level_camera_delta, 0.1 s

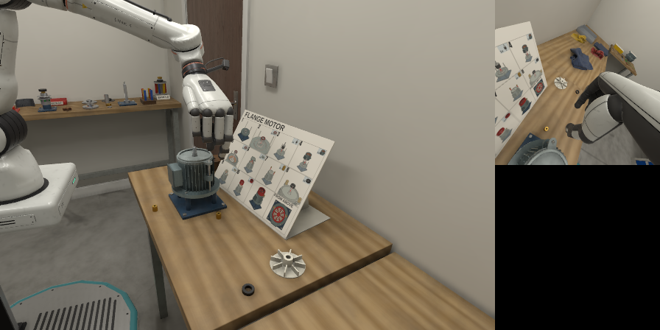R -76 276 720, -1 100 0, 53 1 -85, 27, tips 21 31 177, 22 97 178, 9 62 105, -14 57 94, -30 55 85. Base. Camera 512, 1 41 91, 100 -3 0

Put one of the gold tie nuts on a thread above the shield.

R501527499500469498492t500505499i500493499m500500499r500500499l501500500 B500500500
